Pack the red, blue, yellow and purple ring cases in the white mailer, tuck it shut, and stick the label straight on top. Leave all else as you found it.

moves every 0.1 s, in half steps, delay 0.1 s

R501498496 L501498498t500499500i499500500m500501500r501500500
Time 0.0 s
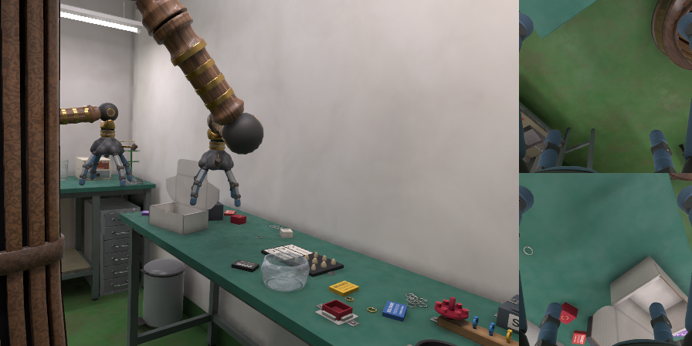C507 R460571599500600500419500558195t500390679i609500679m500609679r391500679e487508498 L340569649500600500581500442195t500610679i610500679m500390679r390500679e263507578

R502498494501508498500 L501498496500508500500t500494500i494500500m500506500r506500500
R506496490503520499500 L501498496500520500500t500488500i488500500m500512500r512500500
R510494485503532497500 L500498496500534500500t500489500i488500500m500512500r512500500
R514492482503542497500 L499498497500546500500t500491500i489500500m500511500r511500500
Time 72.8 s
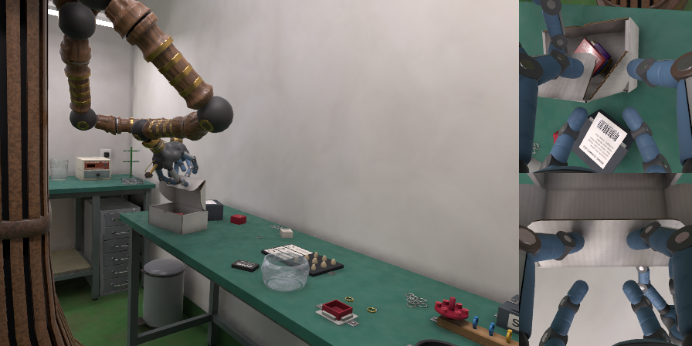C507 R422558648541570558474448581073t500454679i550499680m500547679r453500679e468493533 L404568671504582443400503497075t500547679i547500679m500453679r453500679e306506670

R543486485472490543500i498501499e556452467
R547496484471488545500i497501499 L499500497i499499500
R550502483471488545500i497501499
R550506483471488546500
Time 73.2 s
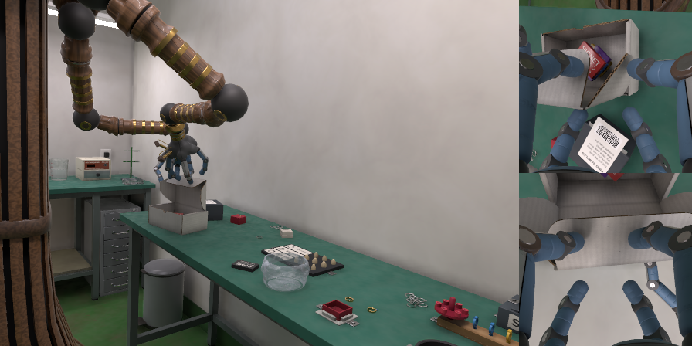C507 R431558645512589543482459589074t500453679i549499679m500547679r453500679e478484525 L404570671503581442400502498075t500547679i548501679m500453679r453500679e306506670

R552506484471488546500 Li498498500
R553508485470488544500t500499500
R553508485471488545500
R550508483471488546500 Li498498500
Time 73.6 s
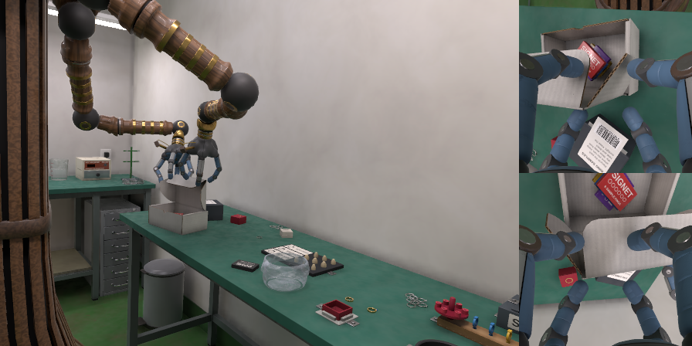C507 R441560640478595522486475596074t500453679i548500679m500547679r453500679e482478525 L404570671503582442400502498075t500547679i548501679m500453679r453500679e306506670

R546512486472490543500 Li497498500
R529522492474490533500
R512534498477488525500e466496581
R500538500480488518500
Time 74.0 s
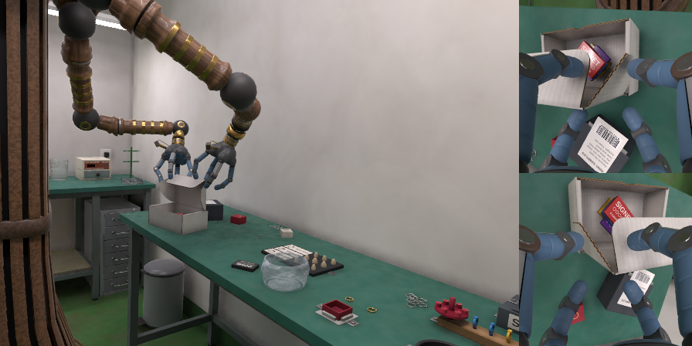C507 R448564638450586501483490598074t500453679i548500679m500547679r453500679e477478538 L404570671503582442400502498075t500547679i548501679m500453679r453500679e306506670

R497534501485492511500
R496520499491496505500 Li496498499
R499504497
hold
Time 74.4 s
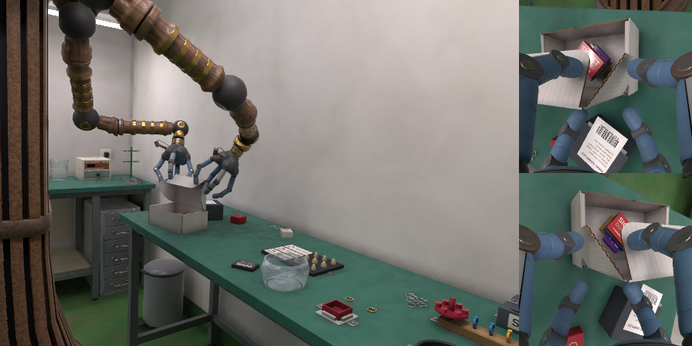C507 R447570638442581490478497598074t500453679i548500679m500547679r453500679e472478547 L404570671503581442400502498075t500547679i548500679m500453679r453500679e306506670

Ri499501500
hold
hold
Ri498500500
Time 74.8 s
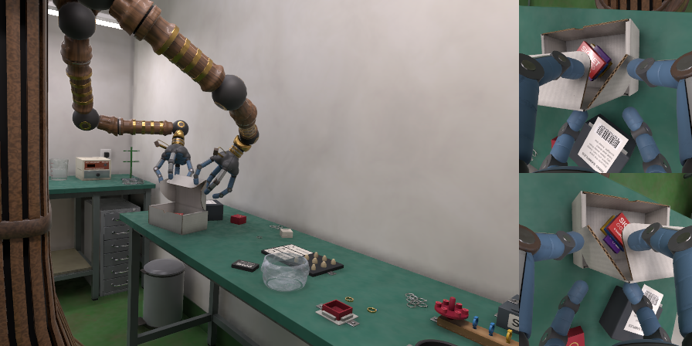C507 R447570638443581490478497598074t500453679i548500679m500547679r453500679e472478547 L404570671503582442400502498075t500547679i546500679m500453679r453500679e306506670

R497498497
hold
hold
Li498500500
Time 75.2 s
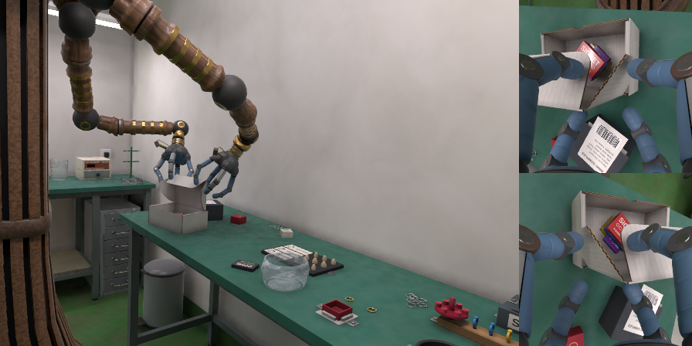C507 R447570638443582490478497598074t500453679i547500679m500547679r453500679e472478547 L404570671503582442400502498075t500547679i546499679m500453679r453500679e306506670

Li499500500
R491500501 L506500491
R480500507501498498500 L514500482503500499500
R471500512 L521500474
R469500513503498497500 L524500473503502499500
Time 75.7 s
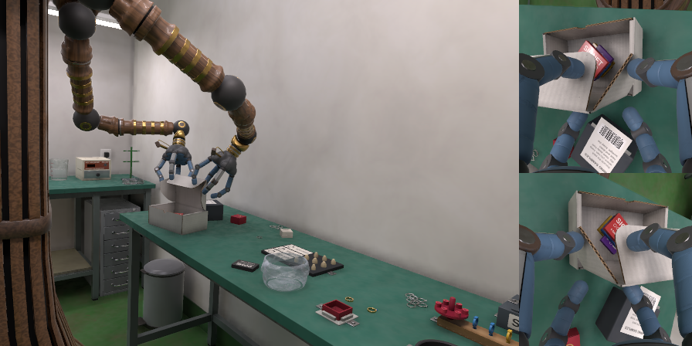C507 R444570640444582489477497597074t500453679i547500679m500547679r453500679e471479549 L407570668504582443400503498075t500547679i546500679m500453679r453500679e307507669

R470502510506498496500 L518502471506502496500
R469504503510498491500 L508504469513500490500t500499500
R470506488519498486500t500501500e521506459 L496506466521500485500i500499499
R474508474527498481500 L484508465527502481500
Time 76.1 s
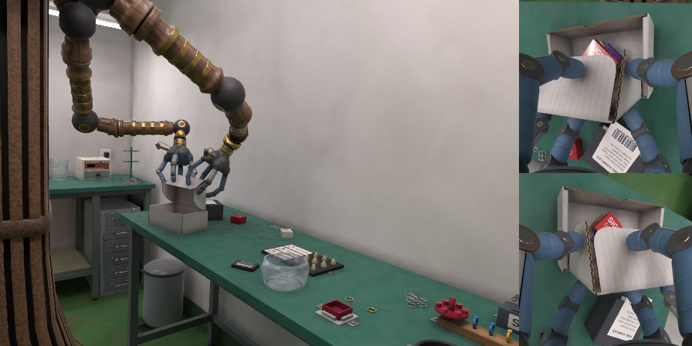C507 R437571641450586495475491596075t500452679i547499679m500547679r453500679e473480544 L409571663509587451400510499075t500547679i546500679m500453679r453500679e304510664

R477508467529500477500i500501499 L477510465530502480500
R476512469529500477500 L478512468532500480500
R476516473527502476500 L481516471531498482500t500499500
R480518475526502474500i499501500 L483520474533498483500i500500501
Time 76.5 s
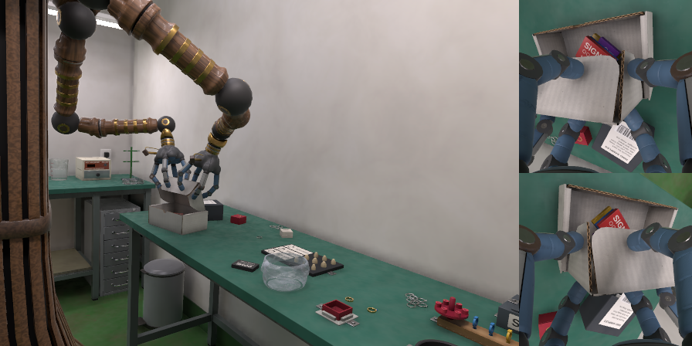C507 R433574636466593514472476593075t500453679i547500678m499547679r453500679e478484527 L405574657523593472403525504075t500547679i547500678m499452679r453500679e287511653

R482520476527502474500e507516445 L484520476533498483500
R482522476527504474500m501499500 L484522476531496482500
R484524476527504474500 L486524477531496482500m501502500
R485526479527502474500t500501499m501499500 L485524479532498480500i498499500
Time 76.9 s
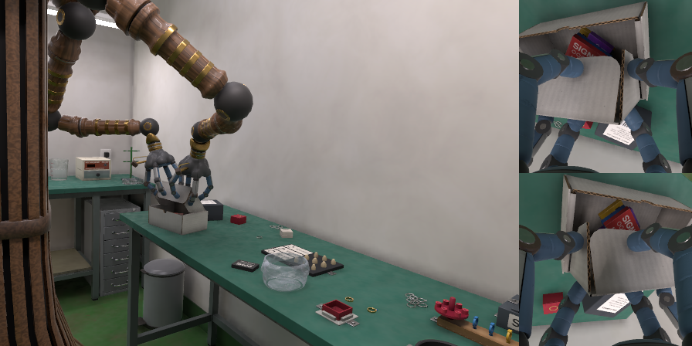C507 R430579632486593534468463587075t500453679i547500678m499548679r453500679e478489514 L402579653537593496408537509075t500547679i548500679m500452679r453500679e273508644

R486526481524502477500 L487524480529498481500
R486526481521502480500 L487524480524498488500m502502500
R488524482506502485500 L488522480513498501500i497499500
R489518485483504493500t500502500i499501501m502498500 L491518484501498518500e527516507
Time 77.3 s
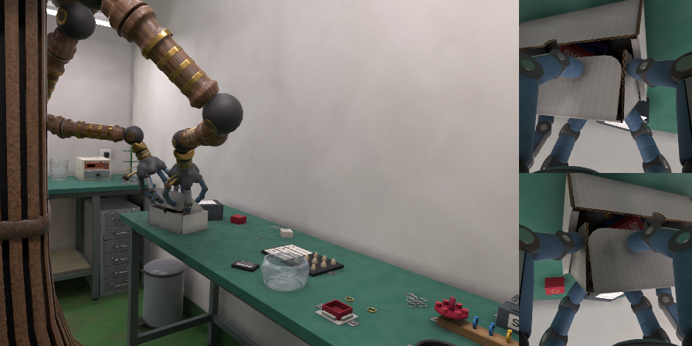C507 R427584628500588547463457582075t500453678i547500679m499548679r452501679e472497505 L400584650545589512411543515075t500547679i548500679m499452679r452499680e266507636

R494512489477504497500t500501500i499501500r501499500 L488504491496498522500i497499499r501502499e534516518
R500506496486500499500t500503499i494500498m501493498r507498498 L480488501495500513500
R500504496485502500500t500504498i491500497m500492497r509498497 L467470508r502502499
R498506495471504502500t500504499 L454458514m499500500
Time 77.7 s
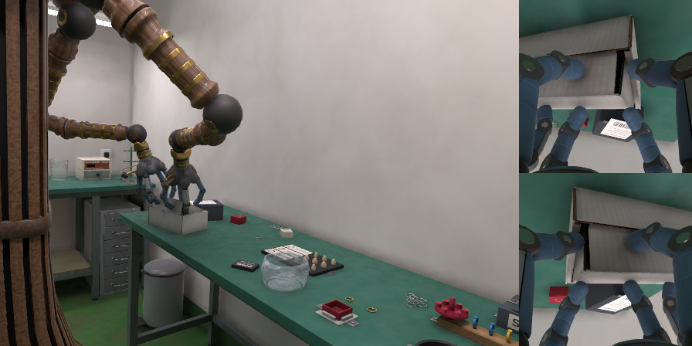C507 R426586627501594535464468588072t500454678i547499679m500546678r453502678e472496512 L395582650536593510407534514073t500547679i546499679m501454679r453500679e266506638

R494508493456504502500t500504499m500493498r508498498 L452460517501488498500i501500500m499499500r500499500
R493510497447506504500i493502498m501495499r507497499 L454470523502470494500
R494512500447508504500i496502499r504496500e473476616 L458480524505458493500
R496514500451506504500t500502500i499502500m502500501r501496501e465478609 L462484526506452491500
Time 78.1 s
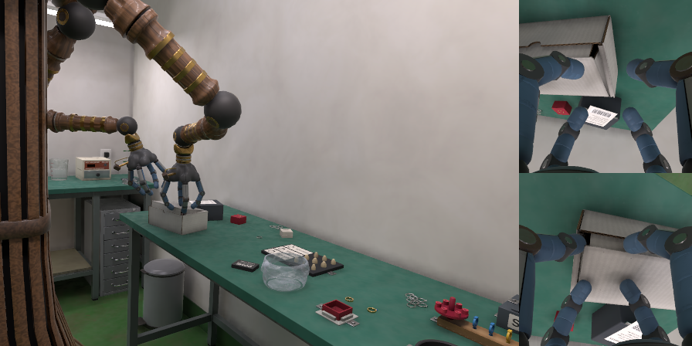C507 R425588626499600501468499595064t500457677i541500677m499541677r460500677e469491534 L385576655536591518407537496074t500547679i546499679m500453679r453500679e257502629

R497510501464504503500t500500501i501500501m501502501r498500501 L462484526506452490500
Rt500495502i506499502m500508503r493501502 L459484527506452490500
Rm501509503r494501501 L461484523506456491500e493504431
R500500496m501510503 L468486520505462493500e500506446
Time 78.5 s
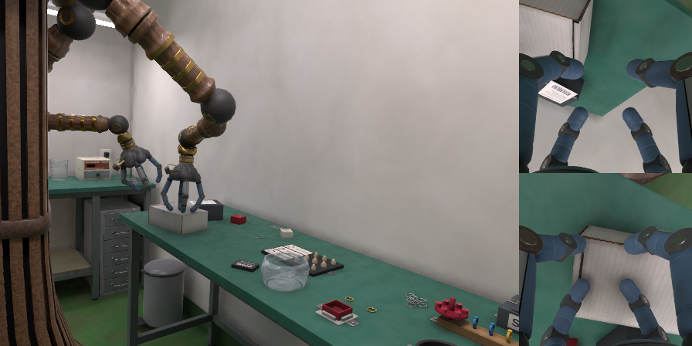C507 R425589626497599485470513594069t500454679i545500679m499542678r455500679e465490544 L376572662533588534418545466074t500547679i547499679m500453679r453499679e253502612

Rt500499500i502500500m501510503 L479492515504474495500
Rm501509502 L491498507503488499500
Rm501509502
Rm501510502 L499500497500500500500
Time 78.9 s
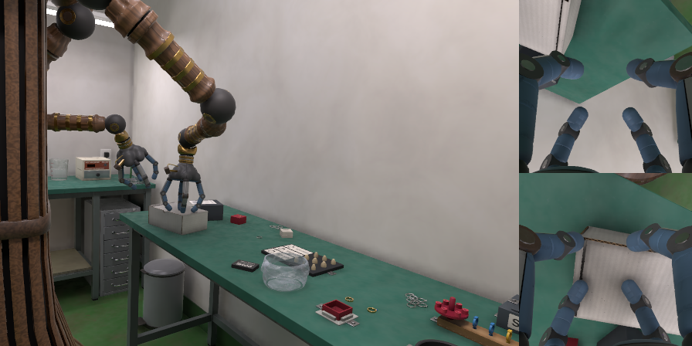C507 R425589625497599485470513594072t500453679i547500679m500545678r453500679e465490544 L374571665530586540423547456074t500547679i547499679m500453679r453499679e253503606

hold
Rm501510503
Rm501510503
R501498498t500503500i498500500m500504502r502500500 L501500496498502499500t500497500i498501500m500503500r502501500
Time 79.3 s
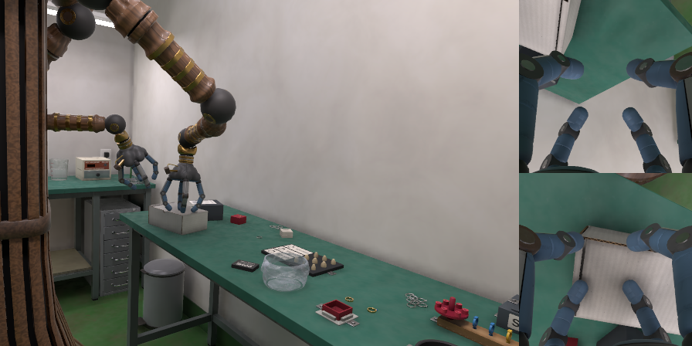C507 R425589625497599485470513594073t500453679i547500679m500546678r453500679e465490544 L374571665531586540423547456074t500547679i547499679m500453679r453499679e253503606

R501482496505506498500t500505500i495500500m500498501r505500500 L512506498490510498500t500495500i495501500m500506500r504501500
R507464492513514494500t500505500m500496500e526492467 L524514499480520496500t500495500
R530462473523520492500t500505500i495500500m500493499r505500500e548484433 L534518496473528493500t500495500i495500500m500506500r504500500
R553466452528524490500t500504500i496500500m500494500r505500500e557488400 L538520496471530493500t500496500i495500500r504500500
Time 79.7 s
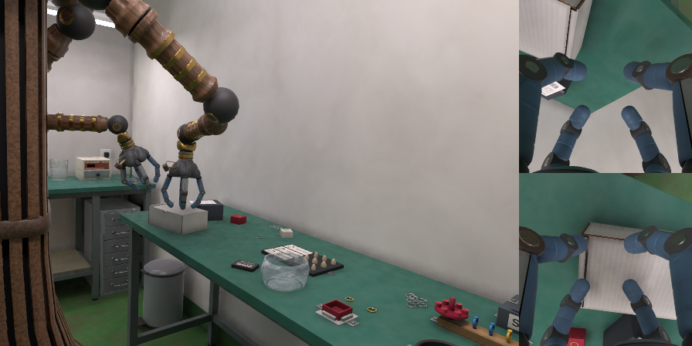C507 R428583624501600495479505598065t500459679i542500679m500544679r458500679e471488536 L378575664537590523419544461062t500541679i542500679m500459679r457500679e253502616

R565470440530528488500t500501500i499500500m500498500r501500500e563476392 L539520494471530493500r504500500
R571474436532530489500t500504498i494500498m500494498r506500498e555472384 L537518493471530493500t500498499i497500499m500504498r503500499
R576478433530530488500t500501500i499500500m500498500r501500500e534488371 L534518496471530493500t500499500i499500500m500501500r502500500
R573478435530528488500t500504499i495500499m500495499r505500499e515502366 L535520499471530493500t500501500
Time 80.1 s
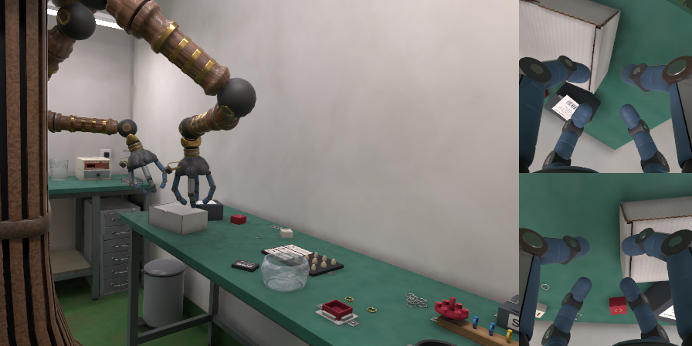C507 R444577611511598518501482598056t500463678i537500678m500538678r462500678e482484508 L387579662543590493413540471055t500538678i538500678m500463678r461500678e259501635

R571478436530528488500t500505499i493500498m500492498r507500498e502506365 L535522499471528493500t500501501
R572478438531530487500t500498501i501500501m500501501r499500501e490508369 L529530497474524494500
R569480441529528488500m500503501 L524540494483518495500
R550486455521520491500t500496501 L516544491491510496500
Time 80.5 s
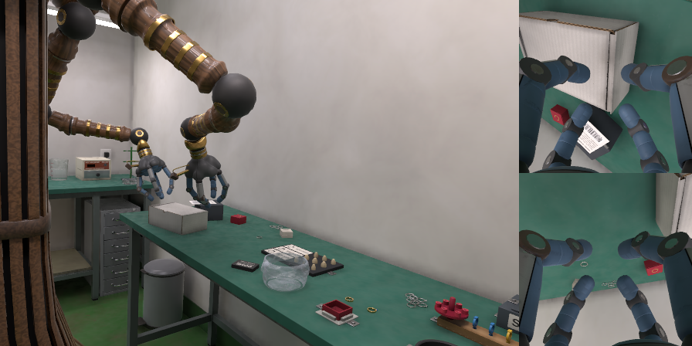C507 R460572598526590536519459589055t500462679i536500678m500537679r464500678e480485479 L394586661543585468410538480057t500539679i538500679m500462679r461500678e268503647

R530492473511512494500 L513542488
R513498499496498500500 L517528483
R500504522478482506500 L529510477
R494508536468474509500 L533502477
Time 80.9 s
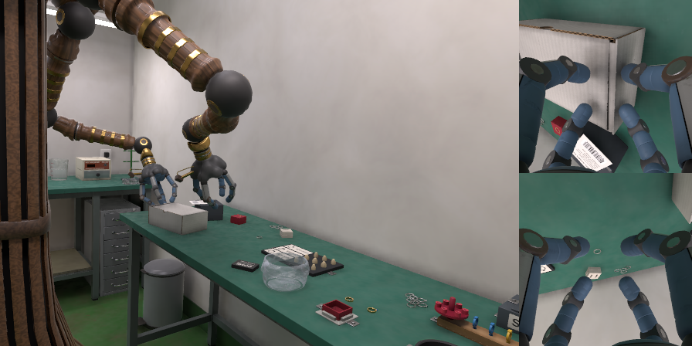C507 R464572597525591534517461590058t500461679i538500679m500539679r462500679e482483479 L399593658543584467410539481057t500539679i538500679m500462679r461501679e274507646

R492508542463470511500 L534500475t500500499r501499500
R492506542461470512500 L533498470
R491504539461470510500 L534496468t500499499r501498500
R490504535466472510500 L534496468t500499500e527514502
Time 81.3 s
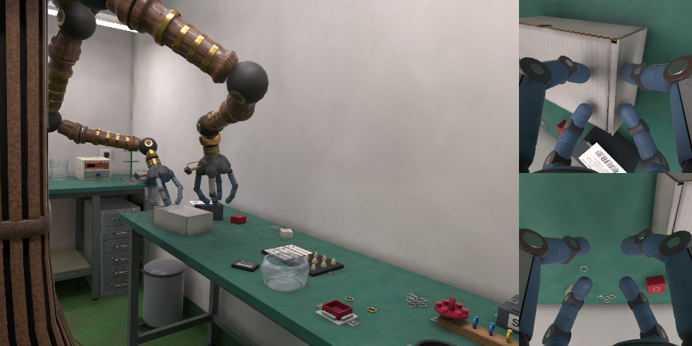C507 R462575606512599511498489599058t500461679i538500679m500539679r462500679e489473505 L406593653543584467410539481058t500539679i538500679m500462679r461501679e278511645

R493502529473478509500 L532496470500500500500e527512502
R496500516485488505500 L528498472t500499500r502499500e527514498
R499500502 L525496475e523512496
L509488488t500499500
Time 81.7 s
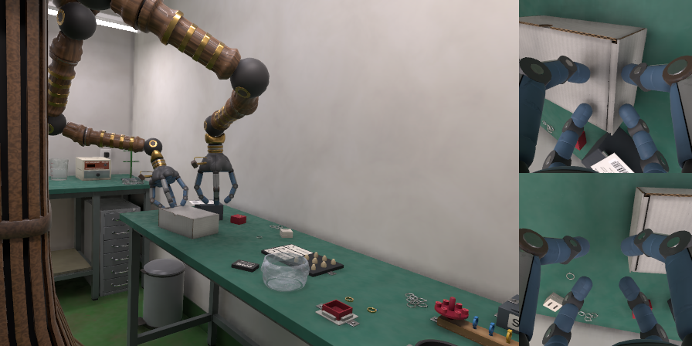C507 R461575610507600498487502599058t500461679i538500679m500539679r462500679e489470518 L412593648543584467410538480057t500539679i538500679m500462679r461500679e283513645

L493478501
L486464507t500499500
L488452508r499500500
L492456503t500501500
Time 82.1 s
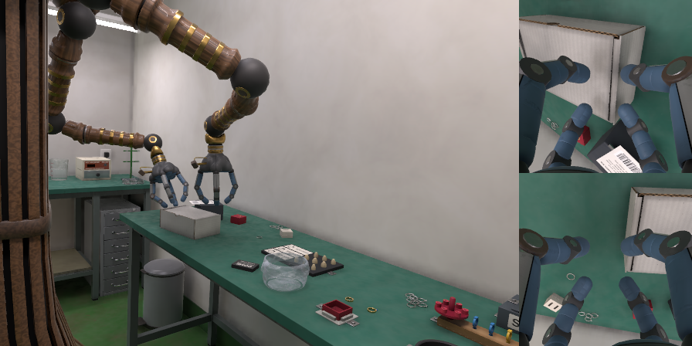C507 R461575610507600499487502599058t500461679i538500679m500539679r462500679e489470518 L411585649543584467410539480056t500537679i538500679m500462679r462499679e280511646

L495466502500498500500t500501500
L498478510499488493500
L500490522499474487500
L499494530499464480500e463502447
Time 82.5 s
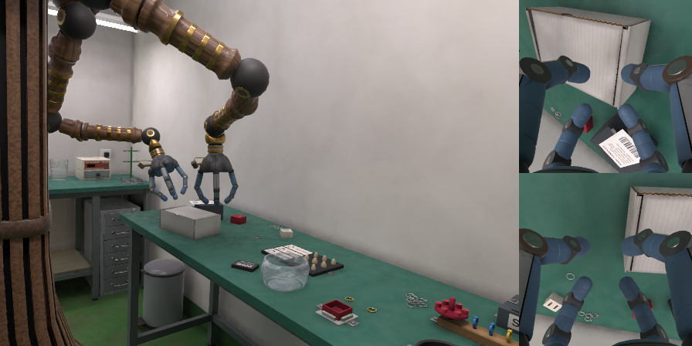C507 R461575610507600499487502599058t500461679i538500679m500539679r462500679e489470518 L411580652550582471414543471057t500538679i538500679m500462679r461500679e276511642

L497490533498458478500
L498490538496456477500
L500492537497456475500
L500494537499456476500
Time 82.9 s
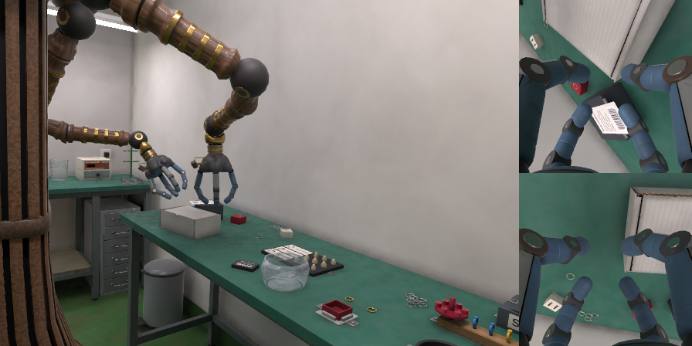C507 R461575610507600499487502599058t500461679i538500679m500539679r462500679e489470518 L411578661570570489437555445057t500538679i538500679m500462679r461500679e268512626

L502494538498454478500
L504494534496454477500
L503496529499456476500
L504502527499456476500
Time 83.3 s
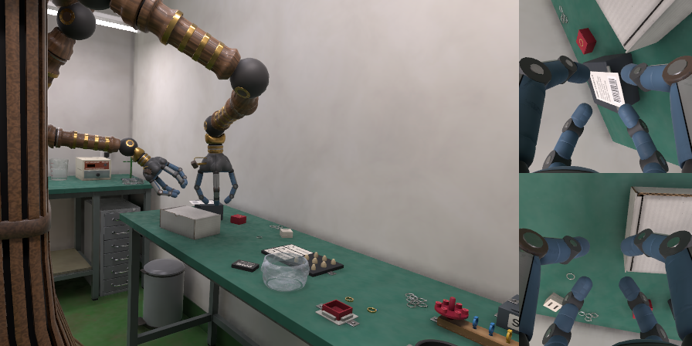C507 R461575610507600499487502599058t500461679i538500679m500539679r462500679e489470518 L413577670581557514469561427057t500538679i538500679m500462679r461500679e268515608

L507508526498458478500e531520428
L514516529500468485500e537522461
L519526529499482491500e539522490
L519532523500492496500e536520508
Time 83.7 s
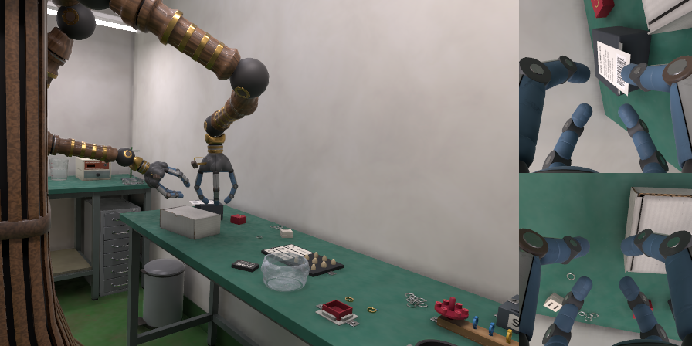C507 R461575610507600499487502599058t500461679i538500679m500539679r462500679e489470518 L416580678582547533495562422057t500538679i538500679m500462679r461500679e275519598

L516532515
L509518504
hold
hold
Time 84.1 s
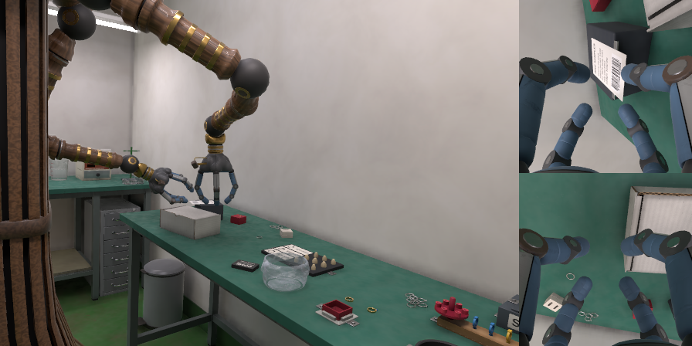C507 R461575610507600499487502599058t500461679i538500679m500539679r462500679e489470518 L418585680582547534496563422057t500538679i538500679m500462679r461500679e278521600

L499498497
L501502498t500497500i498500500m500503500r503500500
L503512499t500495500i495500500m500505500r505500500
L506524502t500495500m500506500r505500500
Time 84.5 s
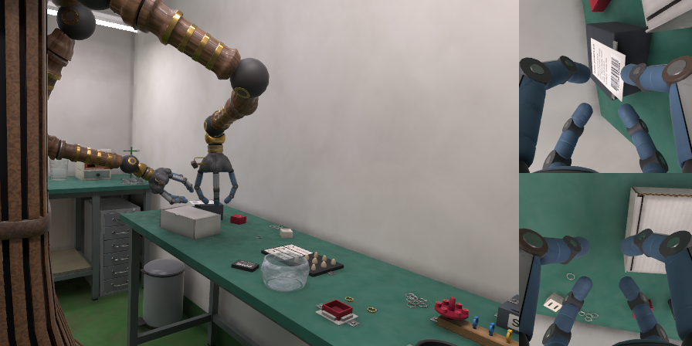C507 R461575610507600499487502599058t500461679i538500679m500539679r462500679e489470518 L418586680582547534496563422052t500536679i536500679m500464679r464500679e278521601

L507534503t500495500i495500500m500506500r506500500
L509534504t500495500i495500500m500506500r506500500
R499498497 L513524505499500502500t500495500i495500500m500506500r506500500
L519512506t500495500i495500500m500506500r506500500
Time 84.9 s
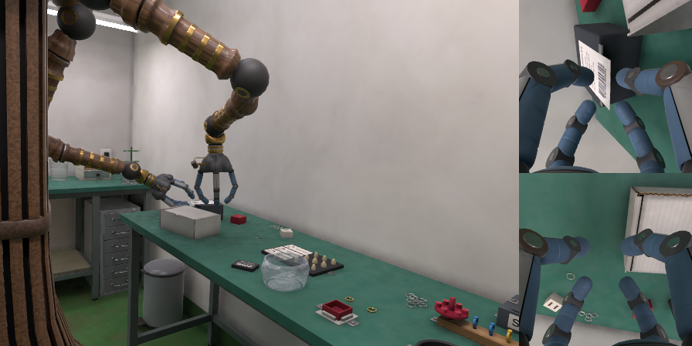C507 R461575610507600499487502599058t500461679i538500679m500539679r462500679e489470518 L421593681582547533496562422039t500529679i530500679m500471679r470500679e281522605

L521506506t500495500i495500500m500506500r506500500
L519502506t500495500i495500500m500506500r506500500
L512500503t500495500i495500500m500506500r506500500
Lt500495500i495500500m500506499r506500499
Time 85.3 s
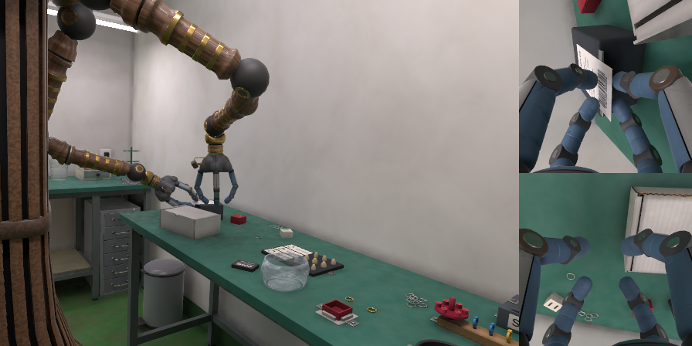C507 R461575610507600499487502599058t500461679i538500679m500539679r462500679e489470518 L425594683582547533496562422026t500523679i525500679m500478680r477500679e286524605

Lt500495500i495500500m500507499r506500499
L496498499t500495500i494500500m500506500r506500500
Lt500495500i494500500m500505500r505500500
Lt500495500i494500500m500505500r505500500
